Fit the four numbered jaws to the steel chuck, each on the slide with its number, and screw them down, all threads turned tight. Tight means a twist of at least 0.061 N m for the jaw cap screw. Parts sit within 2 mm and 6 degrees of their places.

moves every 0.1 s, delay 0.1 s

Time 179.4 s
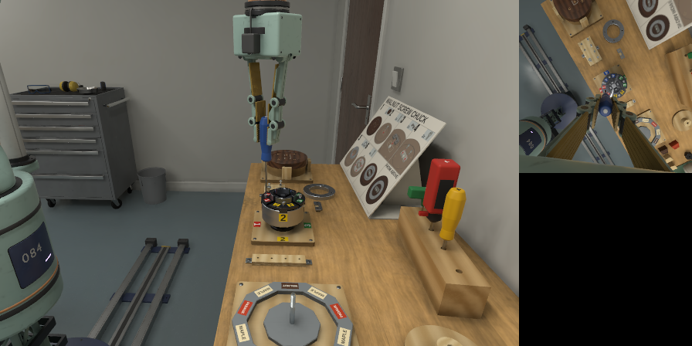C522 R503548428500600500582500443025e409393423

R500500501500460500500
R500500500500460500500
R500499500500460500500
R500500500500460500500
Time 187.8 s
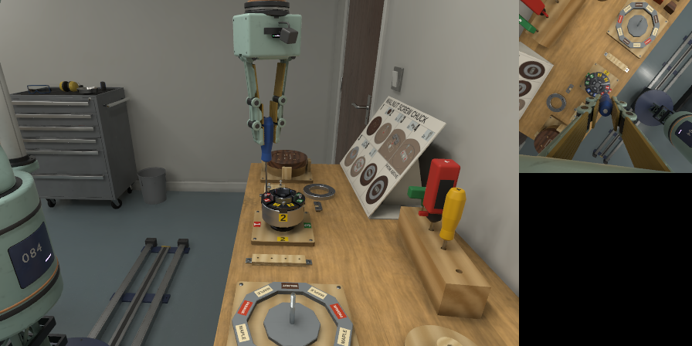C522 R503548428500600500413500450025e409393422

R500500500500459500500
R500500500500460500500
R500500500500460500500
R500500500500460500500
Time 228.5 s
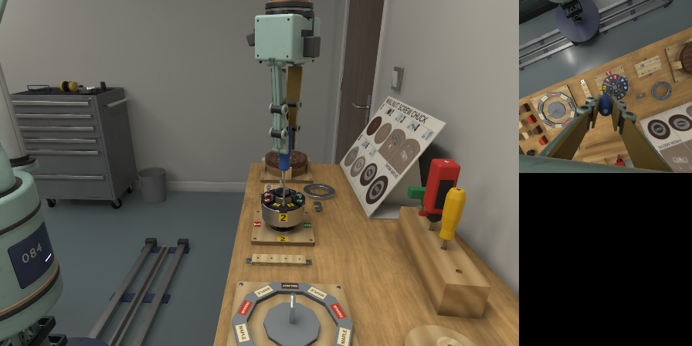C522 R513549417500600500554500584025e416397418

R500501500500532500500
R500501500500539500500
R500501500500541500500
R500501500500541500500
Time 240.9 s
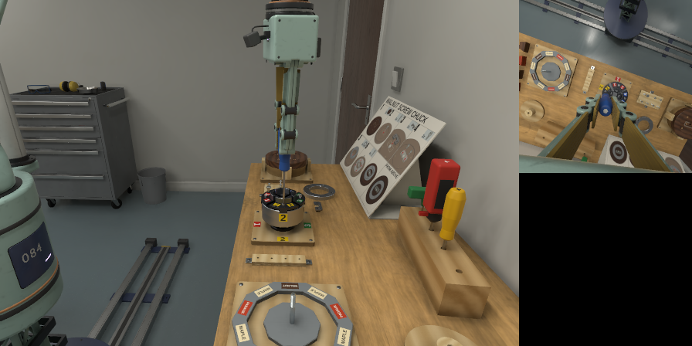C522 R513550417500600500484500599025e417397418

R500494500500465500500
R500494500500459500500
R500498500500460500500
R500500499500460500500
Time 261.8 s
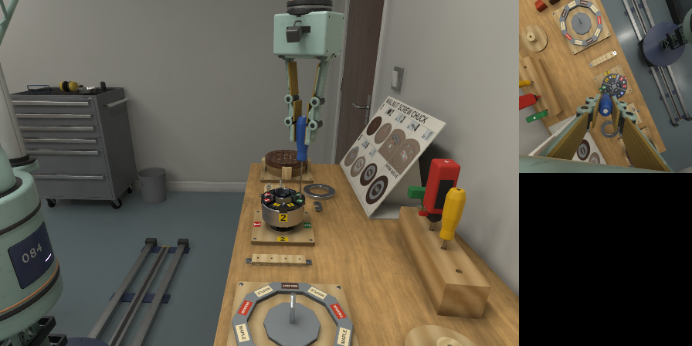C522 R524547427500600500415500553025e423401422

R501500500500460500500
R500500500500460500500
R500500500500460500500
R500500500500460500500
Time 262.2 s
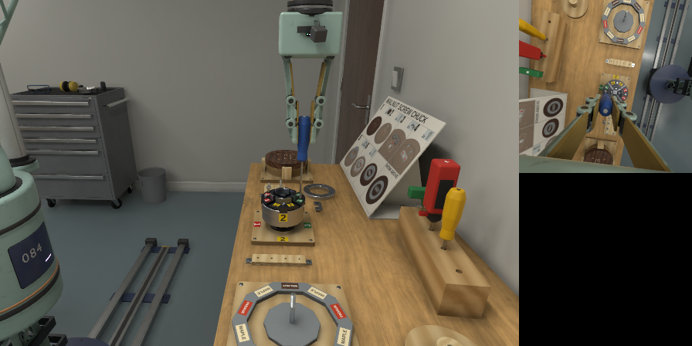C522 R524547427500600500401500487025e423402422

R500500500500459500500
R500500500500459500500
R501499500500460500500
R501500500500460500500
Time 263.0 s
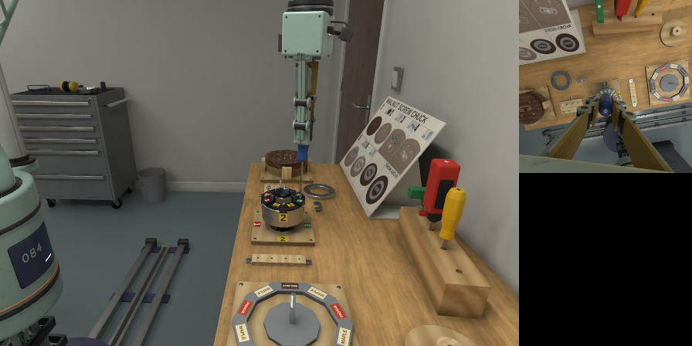C522 R524547427500600500479500402025e423402422

R500500501500460500500
R500500500500460500500
R500499500500460500500
R500499501500460500500
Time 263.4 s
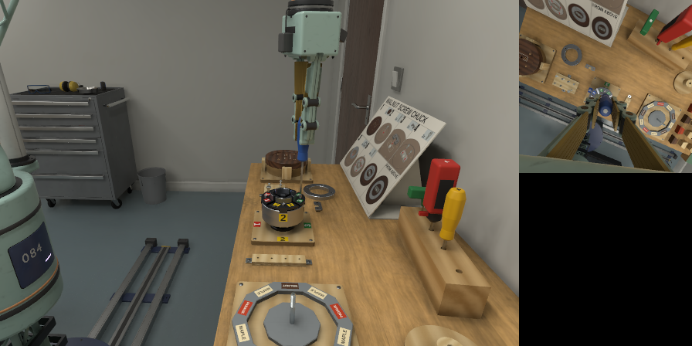C522 R524548427500600500532500405025e424402423

R500500500500459500500
R500500500500459500500
R500500500500460500500
R500500501500460500500
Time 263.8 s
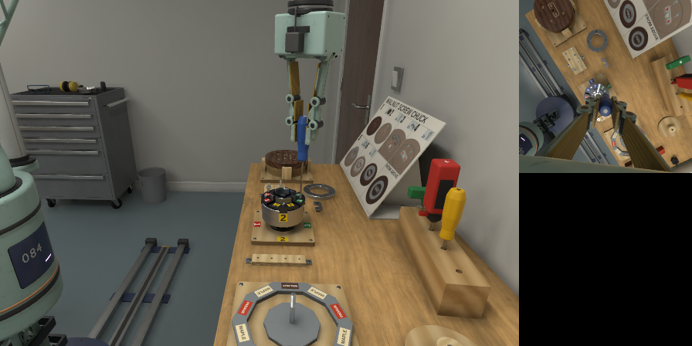C522 R524547427500600500586500448025e423402423

R500500500500460500500
R499500500500459500500
R499499500500460500500
R500499500500460500500
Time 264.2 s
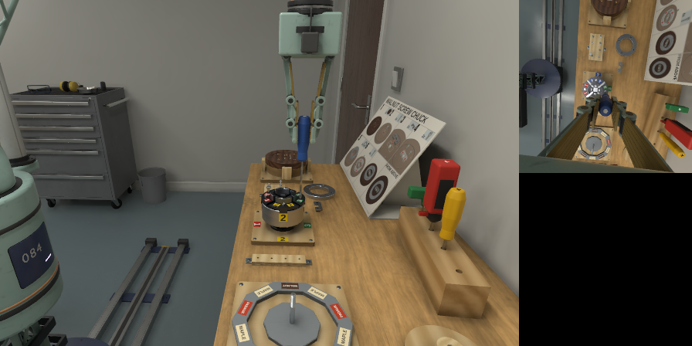C522 R524548427500600500600500507025e423402423

R500500500500460500500
R500500500500460500500
R499500500500459500500
R499501500500459500500
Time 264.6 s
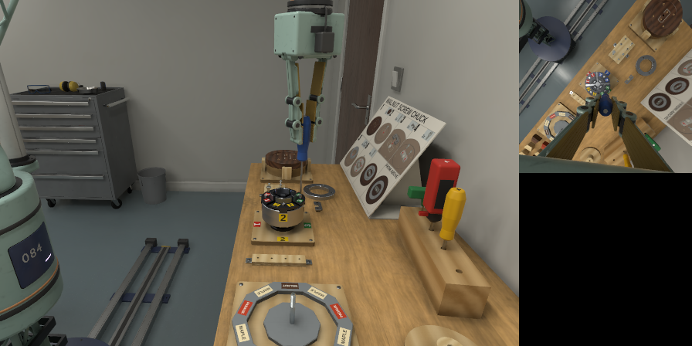C522 R524547427500600500577500564025e423402423

R500502500500463500500
R500503500500477500500
R500504500500492500500
hold
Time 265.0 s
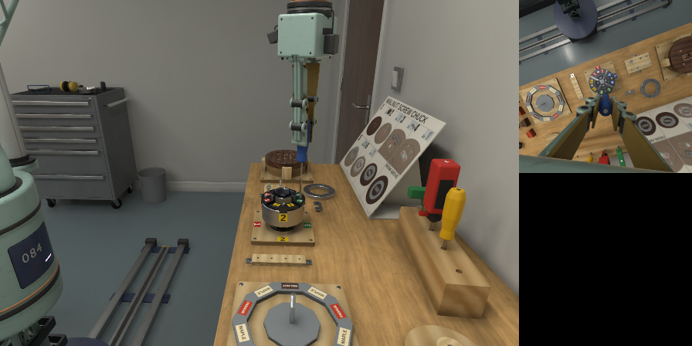C522 R524549427500600500550500587025e424402423

hold
R500500500
hold
R500500500500502500500
R500500500500516500500
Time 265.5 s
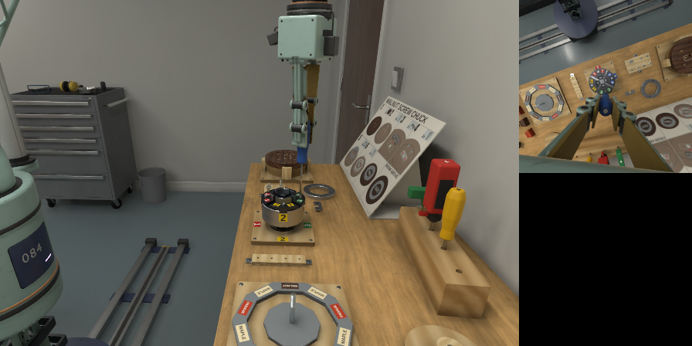C522 R524549427500600500550500587025e424402423

R500501500500532500500
R501501500500540500500
R501501500500541500500
R501501500500540500500
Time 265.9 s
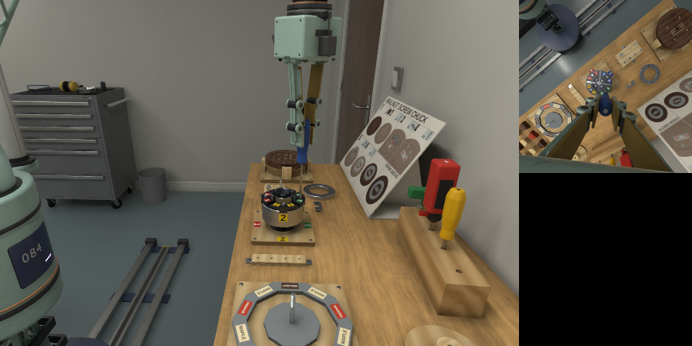C522 R524549427500600500580500560025e424402423

R500501500500540500500
R500501500500541500500
R500501500500541500500
R500501500500540500500
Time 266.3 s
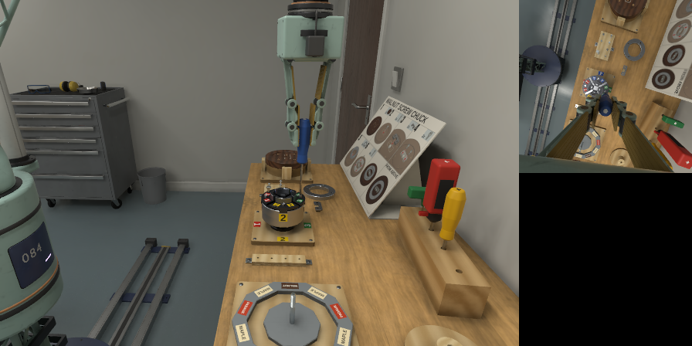C522 R524549427500600500600500495025e424402423

R500501500500540500500
R500501500500541500500
R501501500500541500500
R501501500500540500500
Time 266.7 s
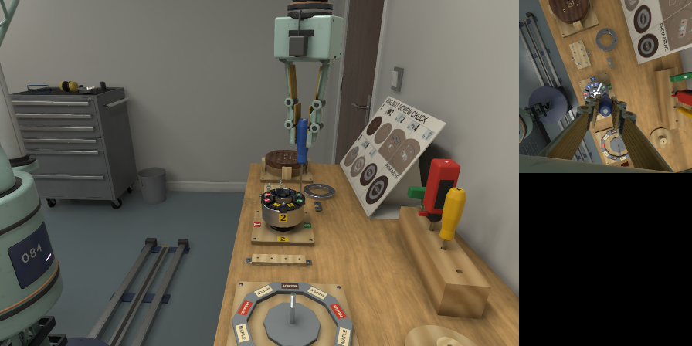C522 R524549427500600500583500444025e424402423

R500501500500540500500
R500501499500541500500
R500501499500541500500
R500501500500540500500
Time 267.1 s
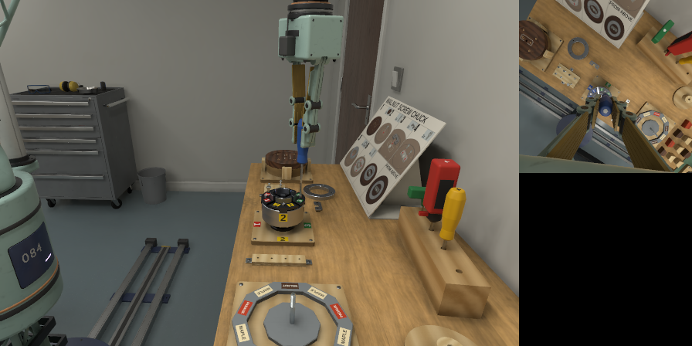C522 R524549427500600500536500407025e424402423

R500501500500540500500
R500501500500540500500
R500501499500541500500
R500501500500541500500
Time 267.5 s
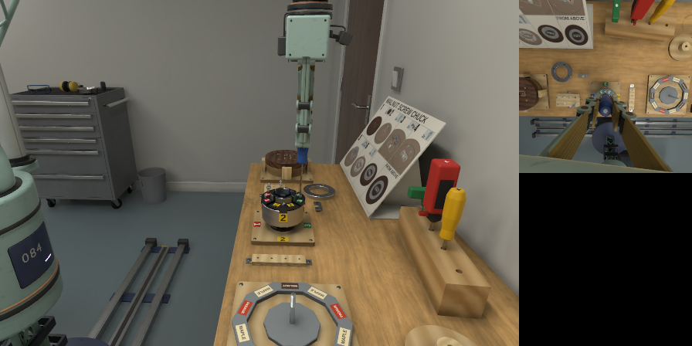C522 R524549427500600500468500405025e424402422

R500501500500540500500
R500501500500540500500
R500501500500541500500
R500501500500541500500
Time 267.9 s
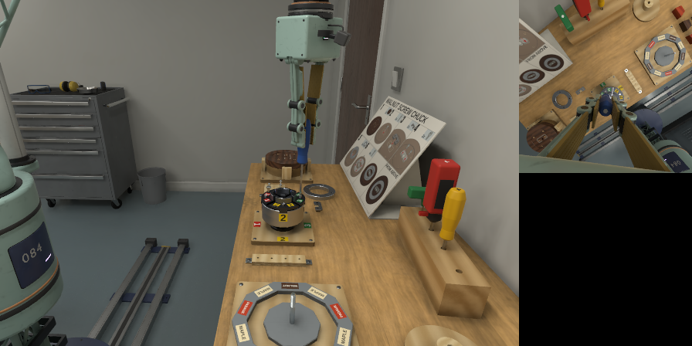C522 R524549427500600500419500442025e424402423

R500501500500540500500
R500501500500540500500
R499501500500540500500
R500501500500541500500
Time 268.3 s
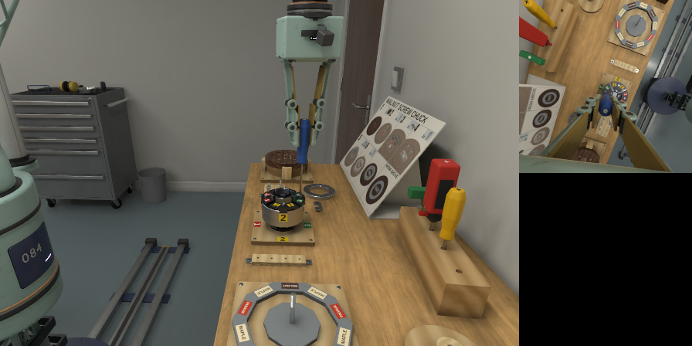C522 R524549427500600500400500499025e424402423

R500501500500541500500
R500501500500541500500
R500501500500540500500
R499501500500540500500
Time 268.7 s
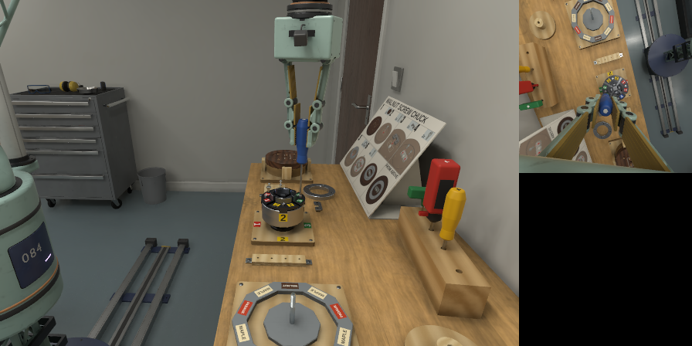C522 R524549427500600500418500558025e424402423

R500501500500540500500
R501501500500535500500
R500501500500529500500
R500501500500521500500
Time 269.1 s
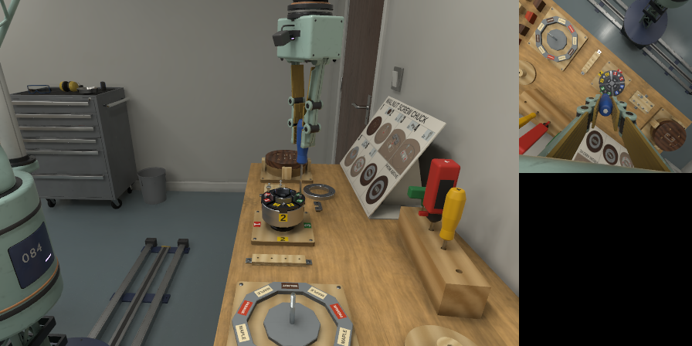C522 R524549427500600500456500590025e424402423

R500501500500514500500
R500501500
hold
R501501500500500500500
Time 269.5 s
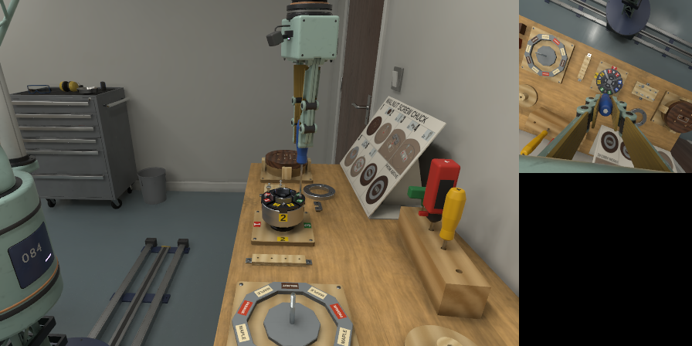C522 R524549427500600500478500598025e424402422

hold
R500500500500497500500
R500497500500483500500
R500494500500467500500
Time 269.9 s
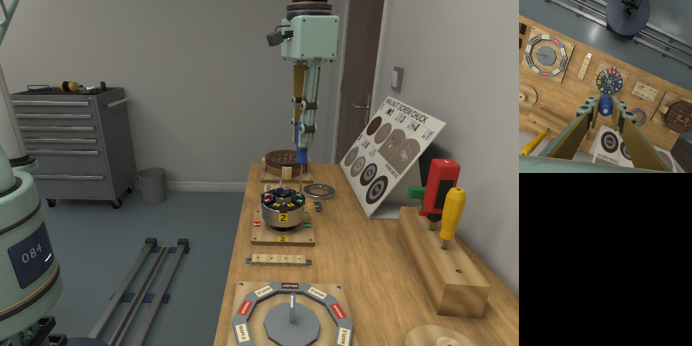C522 R524549427500600500473500596025e424402422

R500494500500461500500
R501498500500460500500
R500500500500460500500
R500500500500460500500
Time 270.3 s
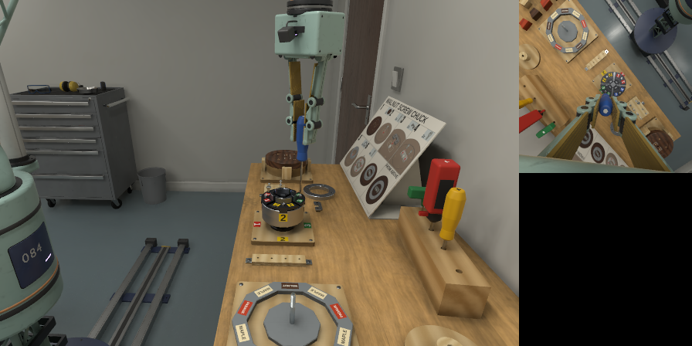C522 R524548427500600500424500565025e423402422

R500499499500460500500
R501500499500460500500
R500500500500460500500
R500500500500460500500
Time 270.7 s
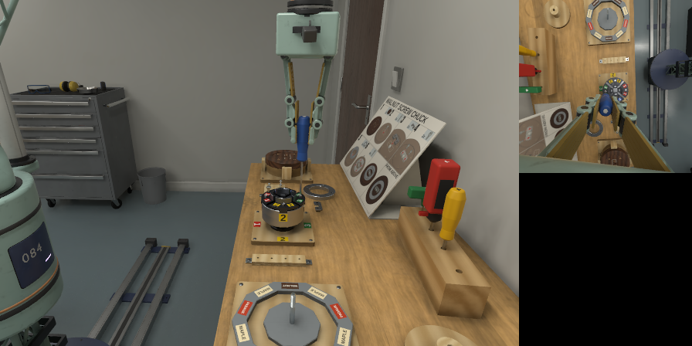C522 R524548427500600500401500510025e423402422

R500500500500460500500
R501500500500460500500
R501500500500459500500
R500499500500459500500
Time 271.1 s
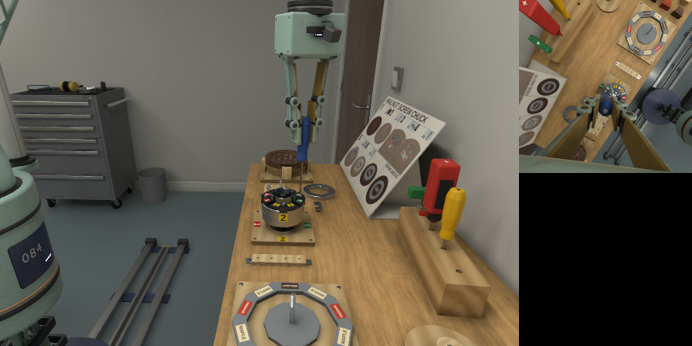C522 R524548427500600500409500458025e423402422

R500499500500460500500
R500500500500460500500
R500500501500460500500
R500500501500460500500
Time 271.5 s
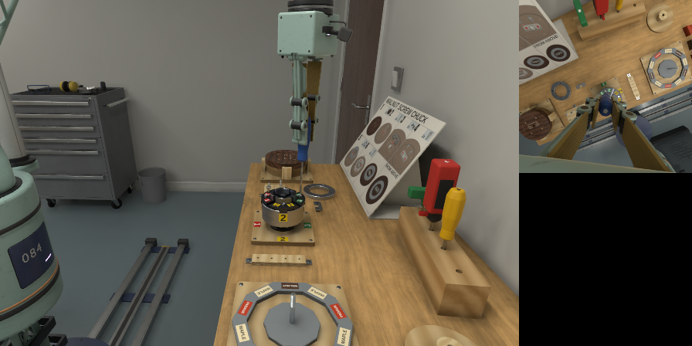C522 R524548427500600500451500413025e423402422

R500499500500459500500
R500500500500460500500
R500500500500460500500
R500500500500460500500
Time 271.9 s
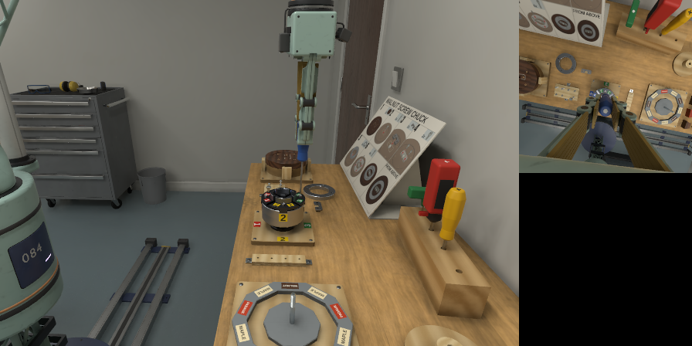C522 R524548427500600500510500401025e424402422

R500500500500460500500
R500500501500460500500
R500500501500459500500
R500500500500459500500
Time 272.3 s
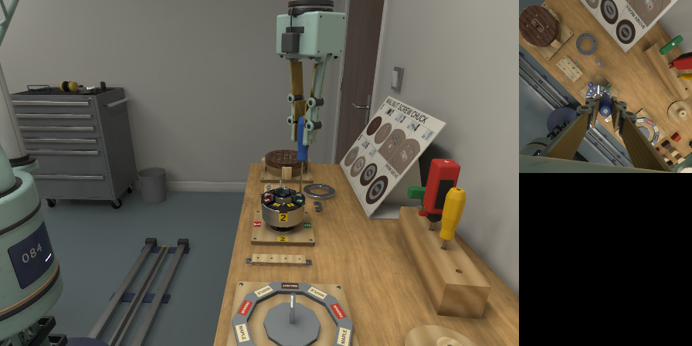C522 R524548427500600500571500430025e424402423

R500499500500460500500
R500499500500460500500
R499500500500460500500
R499500500500459500500
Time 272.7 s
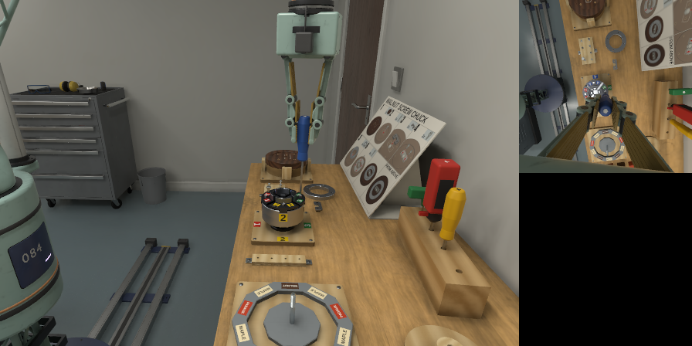C522 R524548427500600500599500484025e424402423

R500500500500460499500
R500499500500460500500
R500500500500459500500
R500500500500459500500
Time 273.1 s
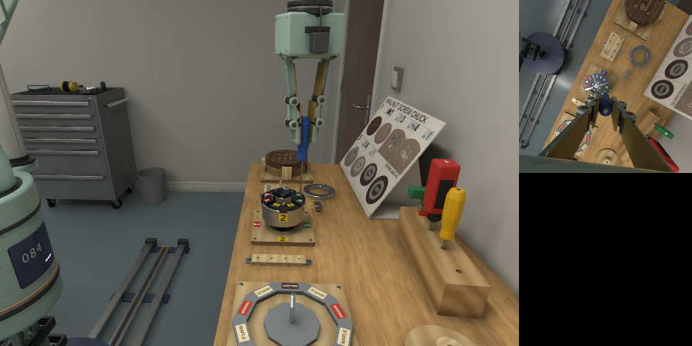C522 R524548427500600500590500544025e423402423

R499501500500460500500
R500502500500463500500
R500503500500477500500
R500504500500492500500
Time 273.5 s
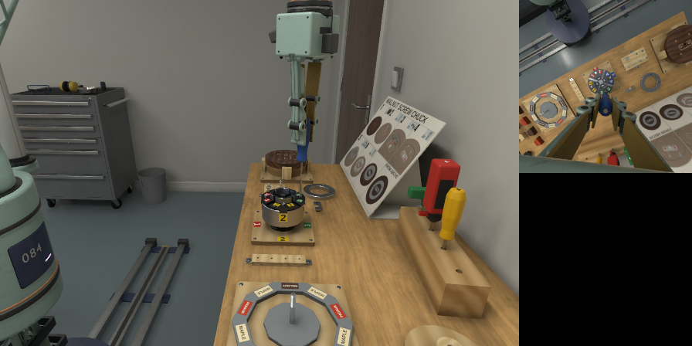C522 R524548427500600500552500585025e424402423

hold
R500501500
R500500500
hold
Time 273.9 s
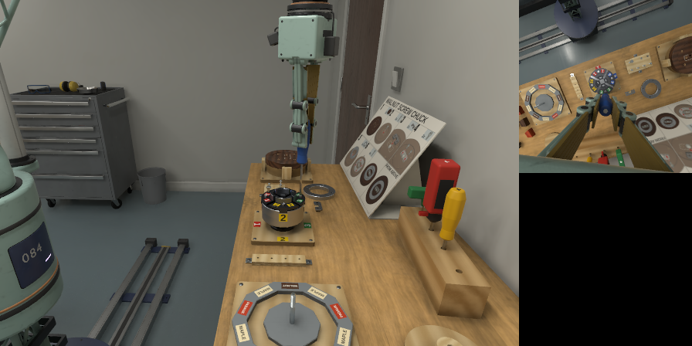C522 R524549427500600500550500587025e424402423

R500500500500502500500
R500500500500516500500
R500501500500532500500
R501501500500540500500
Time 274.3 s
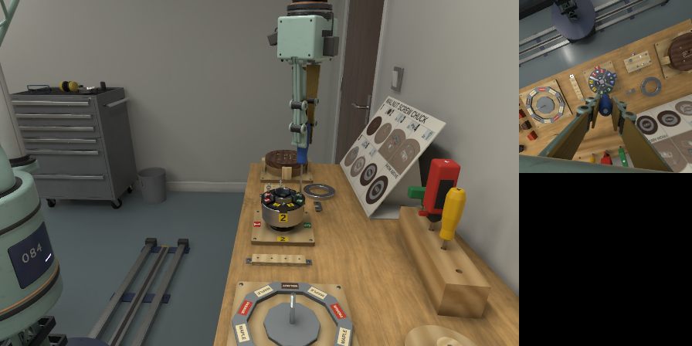C522 R524549427500600500564500577025e424402423

R501501500500541500500
R500501500500540500500
R500501500500540499500
R500501500500540499500
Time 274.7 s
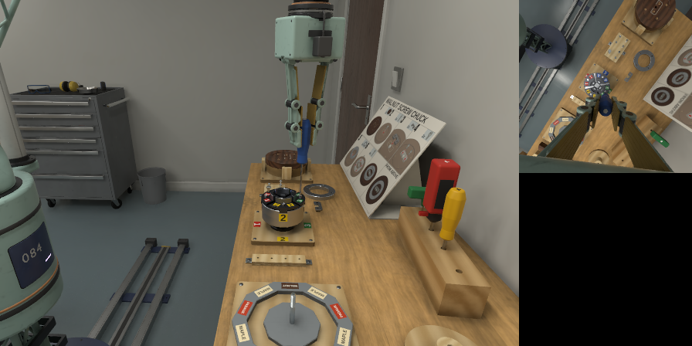C522 R524549427500600500597500526025e424402423

R501501500500541500500
R501501500500541500500
R500501500500540500500
R500501500500540500500
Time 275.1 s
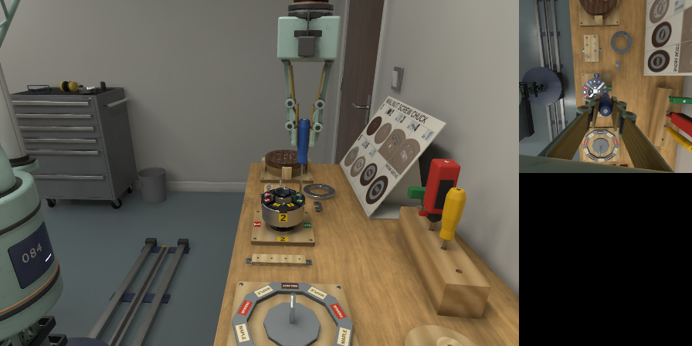C522 R524549427500600500596500472025e424402423

R501501500500541500500
R500501500500541500500
R500501499500540500500
R500501499500540500500
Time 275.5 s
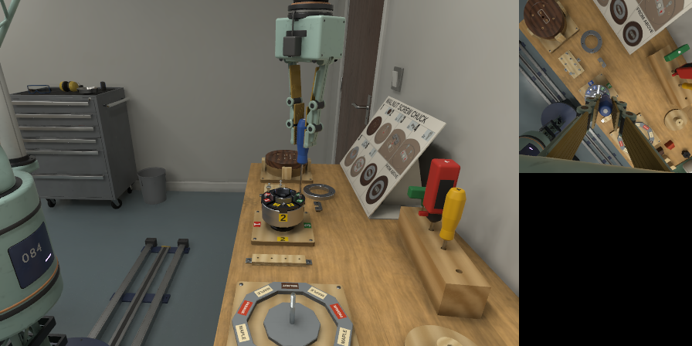C522 R524549427500600500562500422025e424402423

R500501500500541500500
R500501500500541500500
R500501500500540500500
R500501499500540500500
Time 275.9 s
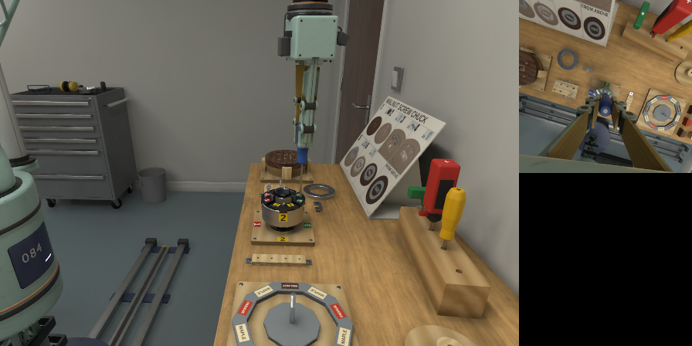C522 R524549427500600500505500400025e424402423

R500501500500541500500
R500501500500541500500
R500501500500540500500
R500501500500540500500
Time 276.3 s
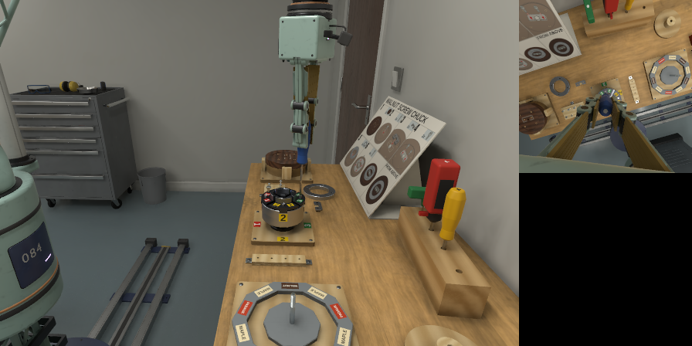C522 R524549427500600500446500416025e424402422

R500501500500541500500
R500501500500540500500
R500501500500540500500
R500501500500541500500
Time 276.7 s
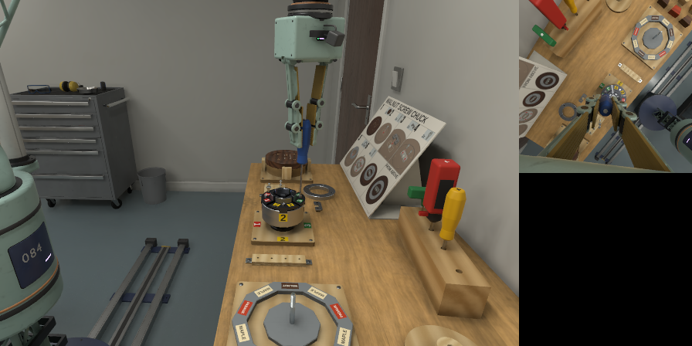C522 R524549427500600500408500462025e424402423

R500501500500541500500
R500501500500540500500
R500501500500540500500
R500501500500541500500
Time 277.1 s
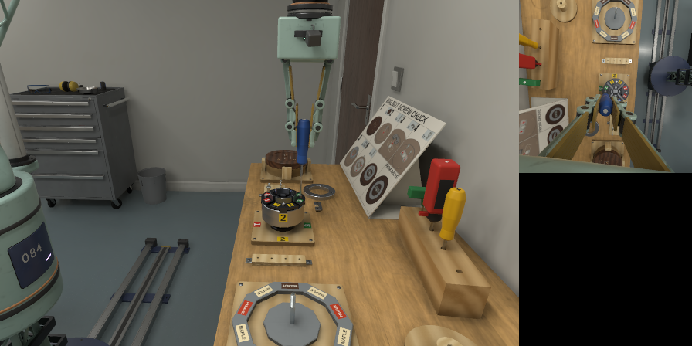C522 R524549427500600500403500522025e424402423

R500501500500540500500
R500501500500540500500
R500501500500540500500
R500501500500535500500
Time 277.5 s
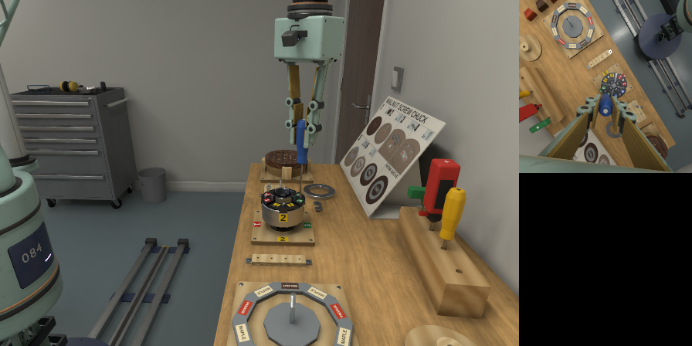C522 R524549427500600500440500580025e424402422

R500501500500529500500
R500501500500521500500
R500501500500513500500
R500501500500506500500
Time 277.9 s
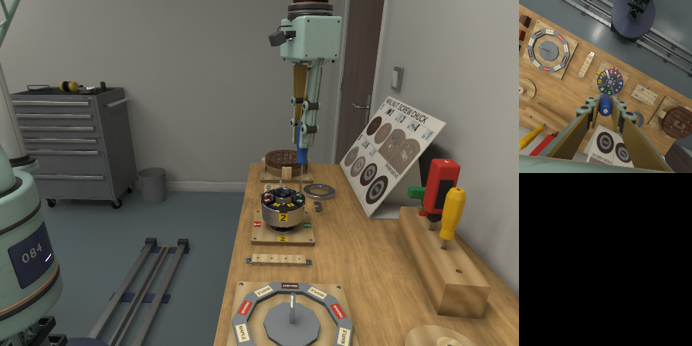C522 R524549427500600500475500597025e424402422

R500501500500502500500
hold
hold
R501497500500483500500
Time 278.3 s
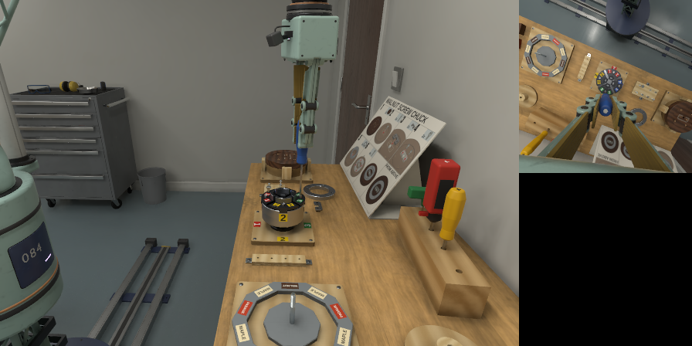C522 R524549427500600500478500598025e424402422

R500494500500466500500
R500494500500459500500
R500498500500460500500
R501500500500460500500
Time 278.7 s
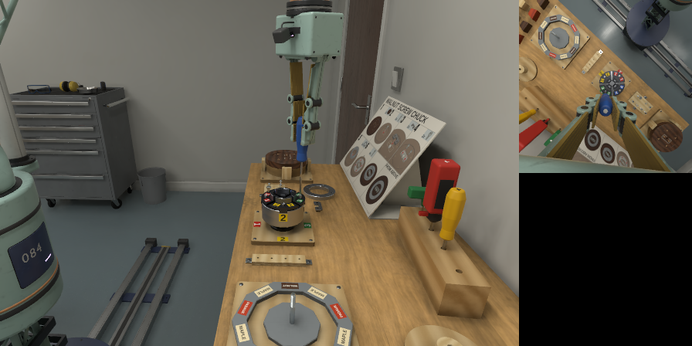C522 R524548427500600500435500576025e423402422

R500500500500460500500
R500500500500460500500
R500500500500460500500
R501499499500460500500
